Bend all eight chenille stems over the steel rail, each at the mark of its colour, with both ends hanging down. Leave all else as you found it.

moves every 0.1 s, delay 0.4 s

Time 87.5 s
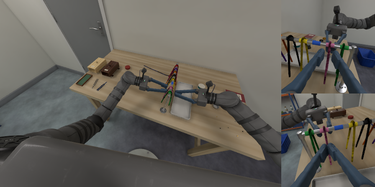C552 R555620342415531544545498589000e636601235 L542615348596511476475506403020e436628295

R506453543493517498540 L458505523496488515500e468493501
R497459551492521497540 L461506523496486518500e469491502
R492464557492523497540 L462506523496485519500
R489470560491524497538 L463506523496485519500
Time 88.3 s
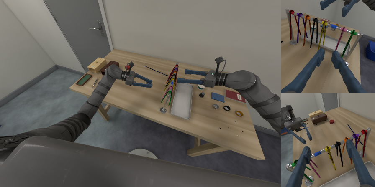C552 R563596362431540561568505574101e641589246 L517617361593535494495497400020e418624297

R484500566491525497500 L463507525495485519500e482478514
R484508565491525496500 L463508525496486519500e485478515
R484514564491524496500 L463507525496486519500
R485522562491524496500e445482555 L462508525496485519500
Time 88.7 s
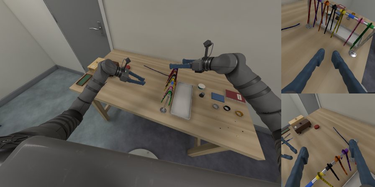C552 R559591381448548570583509555110e633587267 L506620368585552506511493401020e409618300

R486530559491524496500e446473550 L463507525496485519500
R488538555491524496500e446467546 L463508524496485519500
R490544550491523496500e442466542 L464507524496486519500e489466520
R494551544491522496500e438470536 L468507521496487516500e488464519
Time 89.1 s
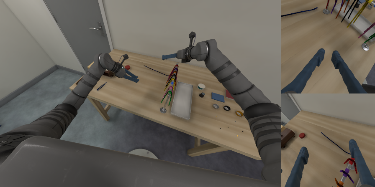C552 R553593405472559576596511527110e618584289 L492622378568572517531493405020e403611305

R496556537492520496500e434478530 L474505518497490513500e489467516
R499562529495515497500e440490521 L484503510498493508500e493478510
R500565522e449502513 L492501505
R501561514e462511506
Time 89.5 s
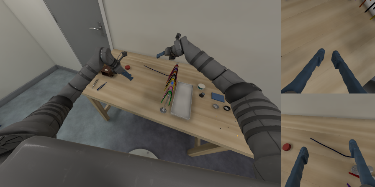C552 R549605424495568573600509499110e599574305 L480625386547585523548497412020e400602311

R501551508
R500534503
R500519500
hold
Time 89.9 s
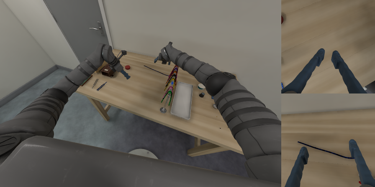C552 R548626434508572569598505483110e579569313 L475626389537590524555500416020e397593315

hold
hold
hold
hold
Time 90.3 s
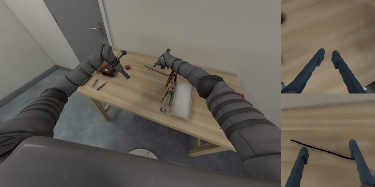C552 R549636435508572569598505483110e572573314 L474626390537590524555500417020e397593315

R499501500e500491502
Re499485504
Re498481504
Re498482504
Re497483504
